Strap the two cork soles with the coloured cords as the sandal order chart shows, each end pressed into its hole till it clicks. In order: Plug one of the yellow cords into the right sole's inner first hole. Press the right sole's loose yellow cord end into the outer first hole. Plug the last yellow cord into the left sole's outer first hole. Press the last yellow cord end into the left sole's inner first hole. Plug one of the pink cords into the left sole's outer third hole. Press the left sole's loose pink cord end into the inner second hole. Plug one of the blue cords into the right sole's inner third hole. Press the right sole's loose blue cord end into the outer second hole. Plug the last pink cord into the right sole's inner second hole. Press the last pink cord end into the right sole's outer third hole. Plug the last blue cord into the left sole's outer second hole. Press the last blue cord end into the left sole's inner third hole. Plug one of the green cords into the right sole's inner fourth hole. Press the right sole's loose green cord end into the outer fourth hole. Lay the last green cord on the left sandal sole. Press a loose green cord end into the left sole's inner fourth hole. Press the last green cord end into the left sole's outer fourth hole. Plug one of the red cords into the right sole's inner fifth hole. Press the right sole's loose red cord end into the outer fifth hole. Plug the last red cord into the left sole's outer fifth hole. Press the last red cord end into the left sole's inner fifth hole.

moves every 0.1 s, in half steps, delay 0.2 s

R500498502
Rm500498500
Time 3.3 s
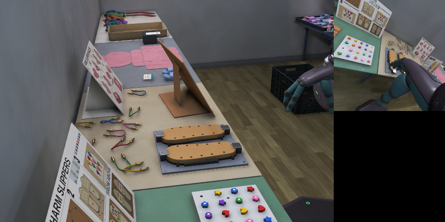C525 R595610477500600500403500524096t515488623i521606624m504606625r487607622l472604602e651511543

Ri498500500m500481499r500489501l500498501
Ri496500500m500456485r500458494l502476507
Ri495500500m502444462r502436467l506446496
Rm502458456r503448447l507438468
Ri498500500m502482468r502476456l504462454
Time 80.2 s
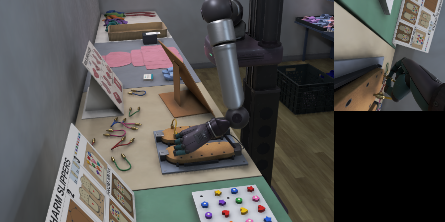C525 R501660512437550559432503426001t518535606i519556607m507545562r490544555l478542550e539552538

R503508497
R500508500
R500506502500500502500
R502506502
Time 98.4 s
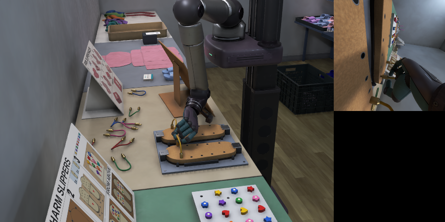C525 R499660527424553463538491408006t517532605i518560607m507545563r490543556l478542551e514548549

hold
Ri501495500l501499505
Rt501502500i501495500
Ri501495500
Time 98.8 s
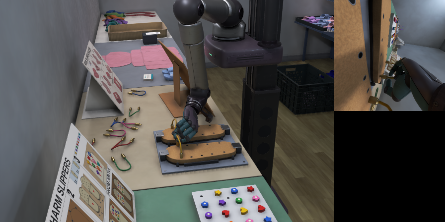C525 R499660527424553463538491408000t517536606i518558608m507543574r490540565l479539559e514548549

Rt500502500i500495500
Rt500497500i500495499
Ri501494499
Ri501494498
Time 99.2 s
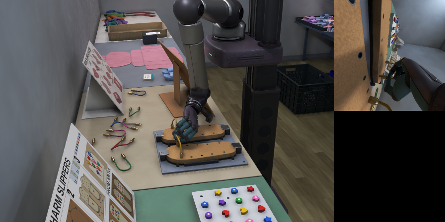C525 R499660527424553463538491408000t518537607i519554609m507543574r490540566l479539560e514548549

Rt500501500i500499499
Rt500509496i501493495m500500499r500500499l500500499
Rt502517492i503487490m500500497r500500497l500500497
Rt502516491i504486489l501500497
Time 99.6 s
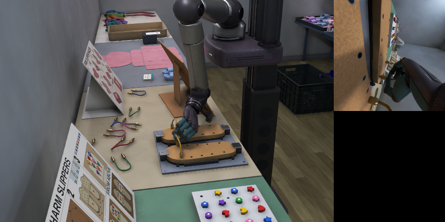C525 R499660527424553463538491408000t518534606i519551608m507544574r490540566l479539560e514548549

R502502502t502516491i503485489m500500497r500500497
R502504502t502518490i504483488m500500497r500500497l501501497
R503506503t502519488i504482486m500500497
R503508505t503518489m500500497r500500497
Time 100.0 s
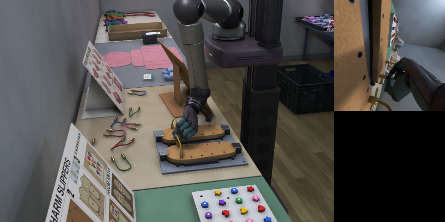C525 R499660527424553463538491408000t518537605i519551607m507544571r490540563l479539557e514548549

Ri504482486m500500497r500500497l500500498
R503510507m500500497l500500498
R503512507m500500497r500501497l500500498
R505514507m500500497l500501498
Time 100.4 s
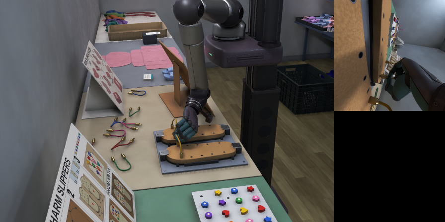C525 R499660527423552463538490408000t517539605i519550607m507544567r490540560l479540554e514548549

R505516507
R505516507m500501498r499501499
R503512505l500501499
Rr500501499
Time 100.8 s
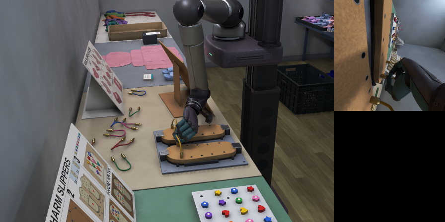C525 R499661527424553463538490408000t517539605i519550607m507544564r490541557l479541552e514549549

Rr500502499
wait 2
R501504504t503516490i504484488m500500501r500500501l500500501
R502500502t502508495i502493494m499499505r500500503l500500503
R503498503t500494502i499511500m499499510r500499506l501498506
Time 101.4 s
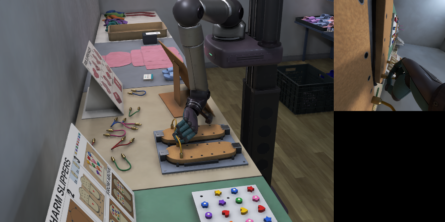C525 R499661527423552463538490408000t517539605i519550607m507545563r490543556l478542551e514550549

R507496506t500490501i498516501m500500507r500498506l501498505
R518494510t500487502i498517501m500500503l500499503
R524492514i499509500m500500502l500500502
R526492514t500497501i500502500m500500503r500500502l500500502
